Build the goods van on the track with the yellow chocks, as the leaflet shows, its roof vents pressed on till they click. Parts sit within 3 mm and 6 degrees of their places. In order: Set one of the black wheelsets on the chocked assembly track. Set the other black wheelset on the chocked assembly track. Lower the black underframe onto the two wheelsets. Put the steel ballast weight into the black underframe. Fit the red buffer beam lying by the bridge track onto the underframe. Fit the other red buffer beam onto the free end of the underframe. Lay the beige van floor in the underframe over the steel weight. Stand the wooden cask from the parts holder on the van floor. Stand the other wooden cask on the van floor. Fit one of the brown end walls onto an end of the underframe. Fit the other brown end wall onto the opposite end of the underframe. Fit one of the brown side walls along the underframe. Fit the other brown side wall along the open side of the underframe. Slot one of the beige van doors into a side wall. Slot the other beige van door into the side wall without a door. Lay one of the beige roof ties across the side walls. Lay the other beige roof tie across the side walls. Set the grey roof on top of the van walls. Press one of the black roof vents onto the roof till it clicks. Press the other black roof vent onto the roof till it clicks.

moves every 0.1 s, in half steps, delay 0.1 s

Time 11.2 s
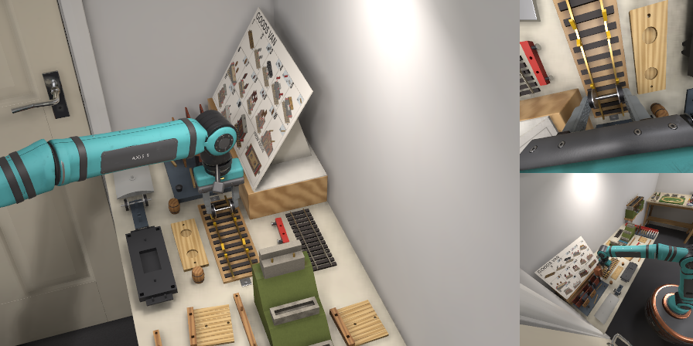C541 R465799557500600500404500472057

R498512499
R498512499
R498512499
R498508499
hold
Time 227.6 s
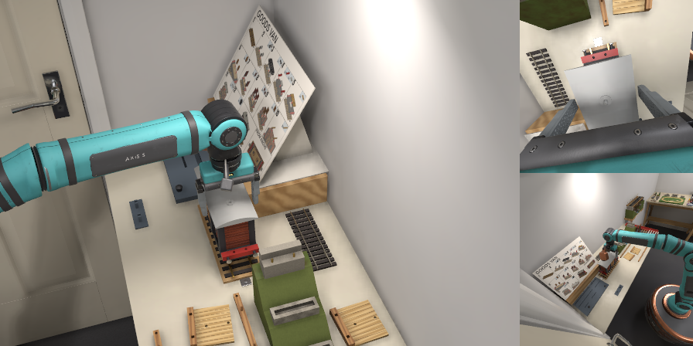C541 R472775533500600500404500472108

R497494501
R497474501
R495452504
R483434520
R467430543
R444448576
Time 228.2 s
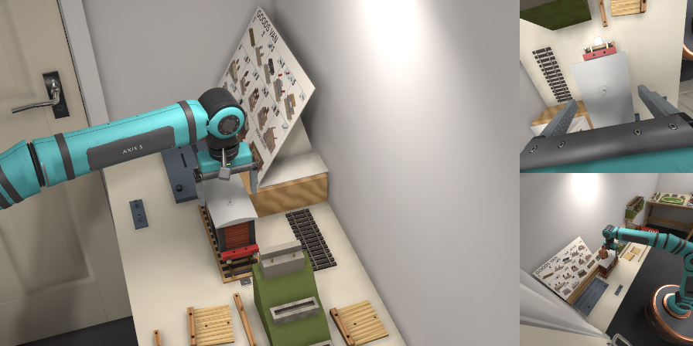C541 R470765536500600500404500472108

R428472601
R415490617
R413494620500500500460
R414498618500500500460
R416508615502500501460
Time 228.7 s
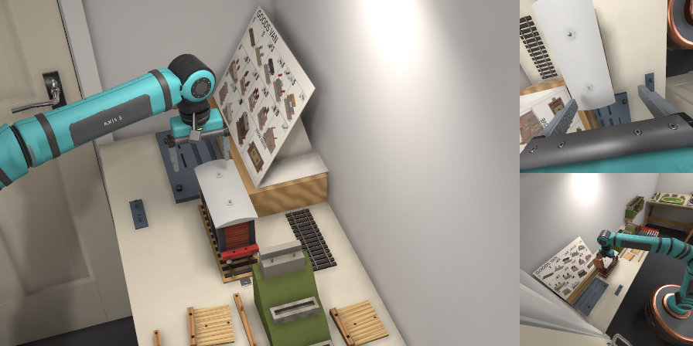C541 R452761562500600499404500472087

R420532610502500501460
R426556600502500501465
R441584581
R458602558
R474616533
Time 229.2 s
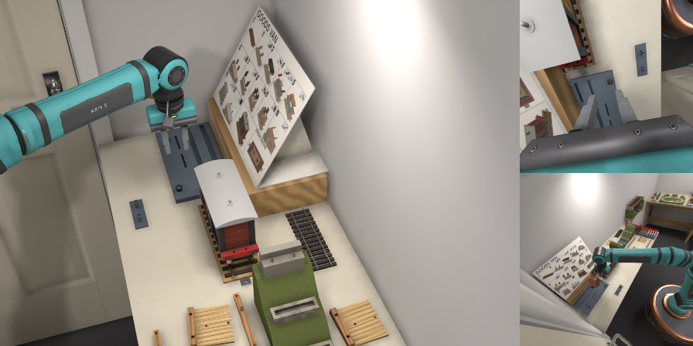C541 R437775583500600499404500472034

R486618517
R494600506
R497576501
R498542496
hold
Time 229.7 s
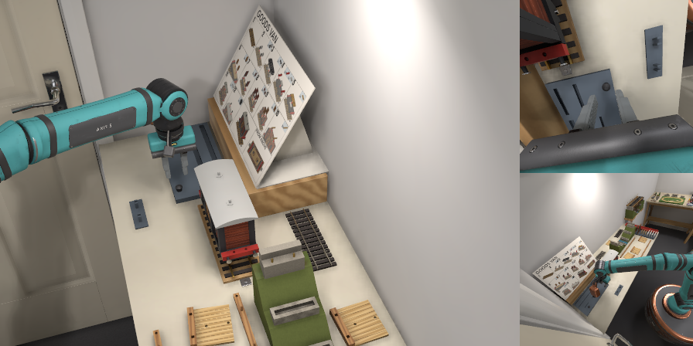C541 R435797586500600500404499472034

hold
hold
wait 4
R500498496
hold
hold
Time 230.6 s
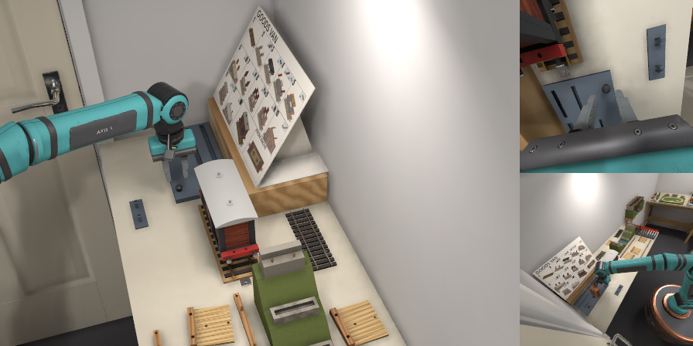C541 R435797585500600500404500472034

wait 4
R500510500501500498500
R500526500
R498538499
R499540497
R499534497
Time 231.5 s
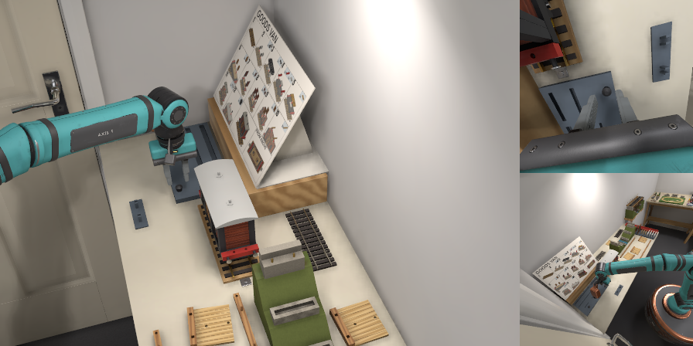C541 R435802586500600500404500472034

R499526497
R498514499
hold
hold
R499496497500500500478
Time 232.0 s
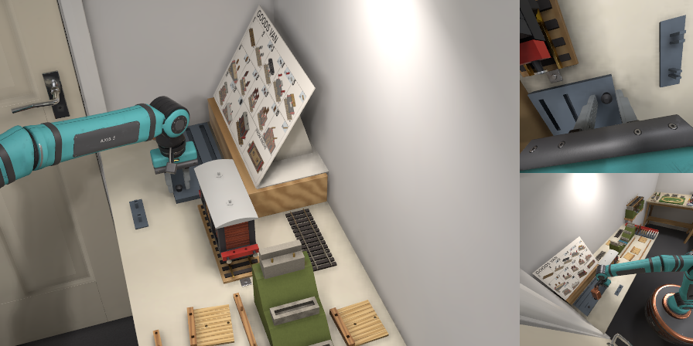C541 R435807586500600500404500472034

hold
hold
R499498497
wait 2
R499474497500500500490
R499448497
